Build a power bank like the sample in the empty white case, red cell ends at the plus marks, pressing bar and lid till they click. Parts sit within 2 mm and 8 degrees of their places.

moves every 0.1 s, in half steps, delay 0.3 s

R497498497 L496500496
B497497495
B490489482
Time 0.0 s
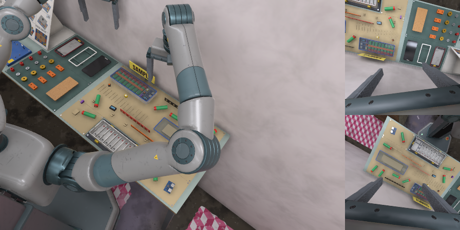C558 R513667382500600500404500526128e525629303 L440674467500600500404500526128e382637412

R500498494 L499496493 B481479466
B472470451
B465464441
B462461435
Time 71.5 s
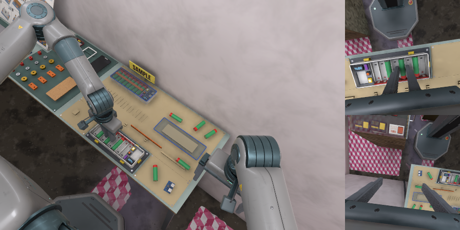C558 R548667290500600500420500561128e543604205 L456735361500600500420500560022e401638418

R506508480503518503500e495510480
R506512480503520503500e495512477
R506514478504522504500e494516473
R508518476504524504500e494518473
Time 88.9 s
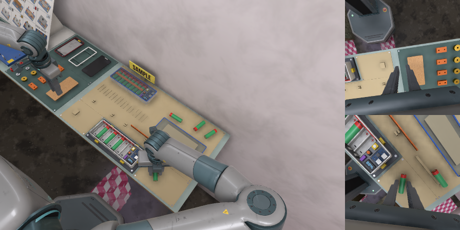C558 R506737326500600500600500507027e561637270 L394720407500600500420500560022e311637414

R499496499
R496474501500502500500
R487450507500508500500e493466510
R460434527501526499500e482454545
R427436548500546500500e467456590
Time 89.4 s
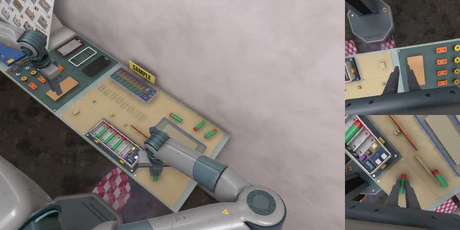C558 R506737326500600500600500507017e561637270 L394720407500600500420500560022e311637414

R395454569500566500500e450466633
R378474583500576500500e437482657
R379490582500574500500e430490652
R391502571501568501500
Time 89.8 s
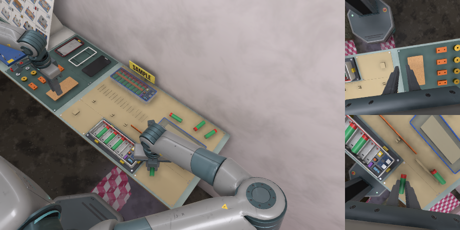C558 R501729329500600500600500495017e559632276 L394720406500600500420500560022e311637414

R414510554501554501500
R435514539501542501500
R461512523501526501500
R480508511
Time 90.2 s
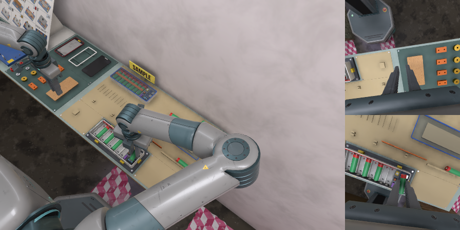C558 R482727342501600499590499457017e548629300 L394720407500600500420500560022e311637414

hold
hold
hold
hold
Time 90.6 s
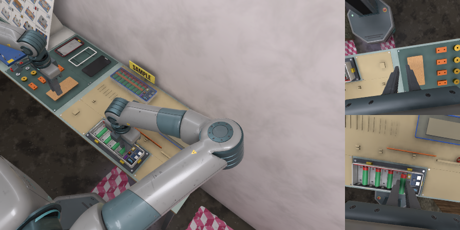C558 R474729348500600500581500441017e543631309 L394720407500600500420500560022e311637414

R501508499
R501518499
R501524499
R500522497
R500514497
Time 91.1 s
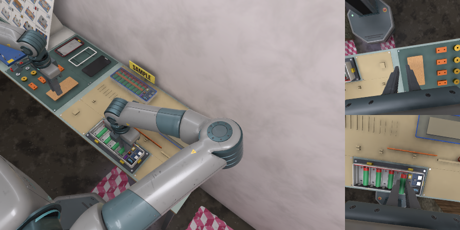C558 R474729348500600500580500440017e543631309 L394720407500600500420500560022e311638414

R500506497501500499510
R500500497500500500505
hold
hold
